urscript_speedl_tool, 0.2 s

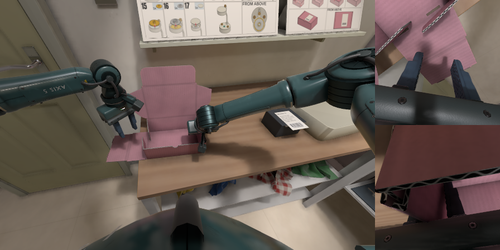R 52 439 431, -3 83 55, -99 4 -13, 20. L -217 359 360, -1 100 0, -60 -1 -80, 43. Base. Head 0 43. Camera 468, 0 68 73, 100 0 0

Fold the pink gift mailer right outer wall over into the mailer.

speedl(in_tool([-0.012, 0.000, -0.021, -0.13, -0.02, 0.08]), a=5) # right
rq_move(220) # right
speedl(in_tool([-0.003, 0.078, 0.059, -0.03, -0.03, 1.75]), a=5) # left
rq_move(164) # left
set_base([0.000, 0.000, 0.00])
set_head([0.00, 0.00])
